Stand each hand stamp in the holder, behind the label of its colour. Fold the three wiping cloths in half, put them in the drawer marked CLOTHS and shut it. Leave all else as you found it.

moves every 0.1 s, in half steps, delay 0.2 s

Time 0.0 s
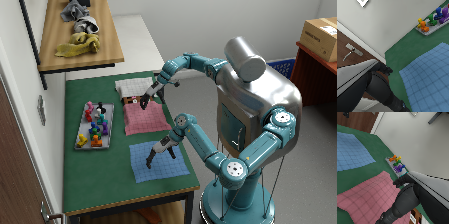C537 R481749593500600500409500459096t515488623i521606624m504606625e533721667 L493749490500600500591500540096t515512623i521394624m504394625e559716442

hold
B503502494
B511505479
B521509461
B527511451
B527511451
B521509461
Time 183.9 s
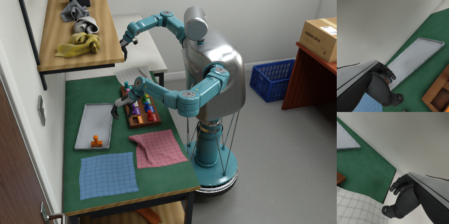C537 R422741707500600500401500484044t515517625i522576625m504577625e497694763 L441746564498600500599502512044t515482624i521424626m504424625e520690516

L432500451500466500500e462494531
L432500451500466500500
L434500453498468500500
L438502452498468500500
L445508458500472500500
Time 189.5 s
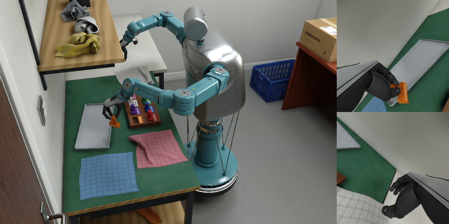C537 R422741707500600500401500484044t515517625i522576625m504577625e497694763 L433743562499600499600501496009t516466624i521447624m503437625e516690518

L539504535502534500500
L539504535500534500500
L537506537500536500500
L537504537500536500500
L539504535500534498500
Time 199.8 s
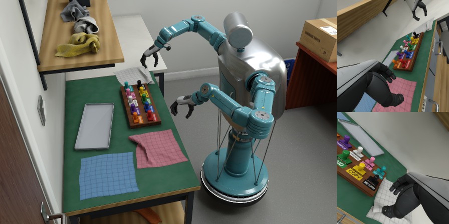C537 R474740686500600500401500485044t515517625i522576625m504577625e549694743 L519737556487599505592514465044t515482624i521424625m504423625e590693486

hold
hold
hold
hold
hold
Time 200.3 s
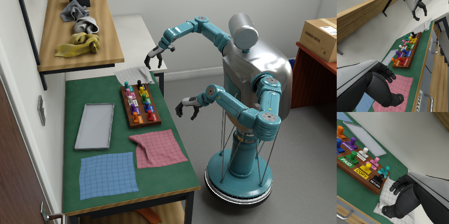C537 R478741684500600500401501485044t515517625i522576625m504577625e553694741 L523737555487599505592514464044t515482624i521424625m504423625e595694484

hold
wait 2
L500502500t500499500
L502506500t501494500i500504500m500502500
L508520497500498496500t500498500i500502500
L514534497498496494500t500496500i500503500
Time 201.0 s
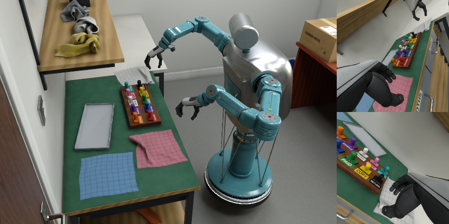C537 R479741684500600500401500485044t515517625i522576625m504577625e553694741 L523737555487599505592514464044t515482624i521424625m504423625e595693484

L522554496497494492500t501490498i500507499m500505499
L528570496497494492500t500499500i500501500m500501500
L528580494498490496500t500493499i500505499m500503499
L526586496500486502500t499505501i500497500m500500501
L522588496503482512500
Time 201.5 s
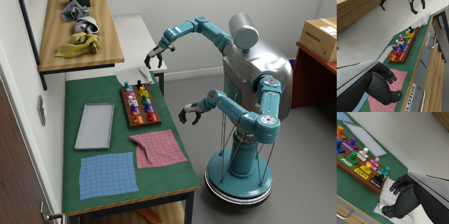C537 R479741684500600500401500485044t515517625i522576625m504577625e553694741 L528748554492600503594509468030t516474623i521430625m504428625e596698484

L518586497503480518500i500497501e514554501
L516580499504478524500e510558505
L514572501504480528500
L512558503502482530500
L510544501500482530500
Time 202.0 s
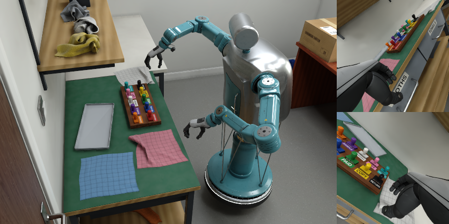C537 R479741684500600500401500485044t515517625i522576625m504577625e553694741 L533771553481598502597519484036t515478624i521427625m504428626e599711484

L506534502498484530500
L502528502496486532500
L502528502496486532500
L502528502498486532500
L502528500498486532500e496550528
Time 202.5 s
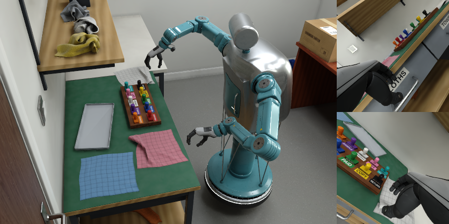C537 R479741684500600500401500485044t515517625i522576625m504577625e553694741 L535782553455589498589545499036t515478624i521428626m504428626e601727488

L504528502496486532500e492550533
L504528502496486530500
L502528502498484530500
L498530502498486530500
L496530502498488526500
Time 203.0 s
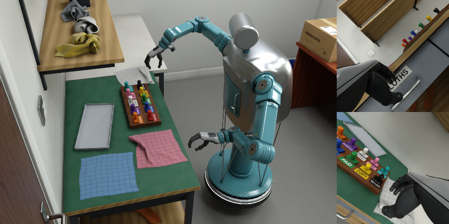C537 R479741684500600500401500485044t515517625i522576625m504577625e553694741 L535789553433573489573568508036t515478624i521428626m504428626e601741496

L492528499498490522500
L486528497497494516500
L484524495499498510500
L486518495498498506500
L490510497
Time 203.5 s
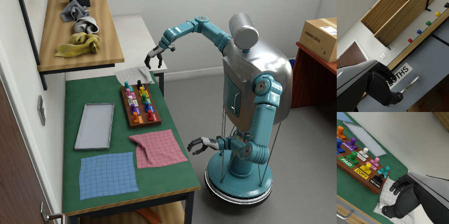C537 R479741684500600500401500485044t515517625i522576625m504577625e553694741 L532796553419556480554583513036t515478624i521428626m504428626e600752506

L494504498500500502500
hold
hold
hold
hold
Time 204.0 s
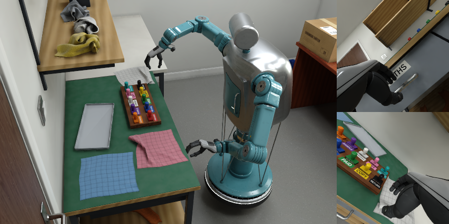C537 R479741684500600500401500485044t515517625i522576625m504577625e553694741 L530799552417553479551585513036t515478624i521428626m504428626e599754507

L498502500
L496504498
L492506499
L490506499
L490506499
L492506499500500498500
L492506499
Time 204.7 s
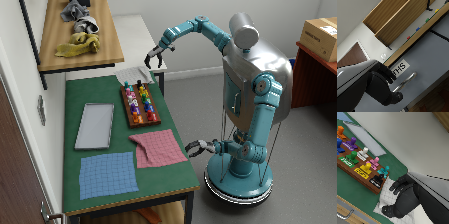C537 R479741684500600500401500485044t515517625i522576625m504577625e553694741 L529800552418553479551585513036t515478624i521428626m504428626e598754508

L492506497e490498501
L492506497
L492506499
L490504499
L490504499
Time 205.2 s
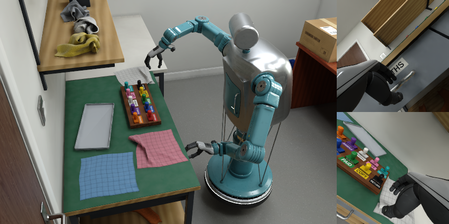C537 R479741684500600500401500485044t515517625i522576625m504577625e553694741 L526801551418553479552585513036t515478624i521428626m504428626e596754509

L494504498
L496502500
L498502500
hold
hold
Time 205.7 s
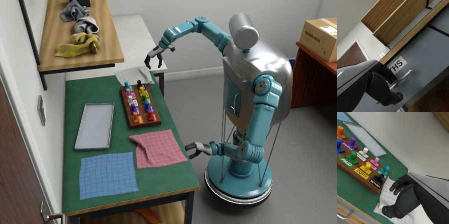C537 R479741684500600500401500485044t515517625i522576625m504577625e553694741 L524802551418553479552585513036t515478624i521428626m504428626e596754509

hold
Lt500495500i500506499m500506499
Li500506499
Li500505500m500506500
Lt500496500i500503500m500505500
Lt500497500i500503500m500505500
Lt500496500i500504500m500505500
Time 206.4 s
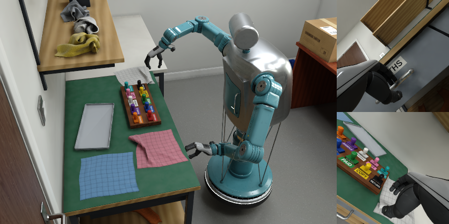C537 R479741684500600500401500485044t515517625i522576625m504577625e553694741 L524802551418553479552585513026t515474624i521433625m504433625e596754509

Lt500496500i500504500m500505500
Lt500496500i500504500m500505500
Lt500496500i500504500m500505500
Lt500496500i500504500m500505500
Lt500496500i500504500m500500499
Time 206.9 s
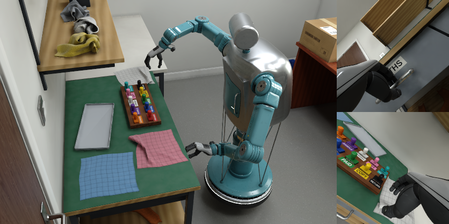C537 R479741684500600500401500485044t515517625i522576625m504577625e553694741 L524802551418553479552585513014t515469624i521438625m504441625e596754509

Lt500496500i500504500m500499499
Lt500496500i500501500
Lt500496499i500503499m500503499
Lt502484494i499511495m500508497
Lt503474488i498519492m500511495
Lt503471486i498520491m500512495
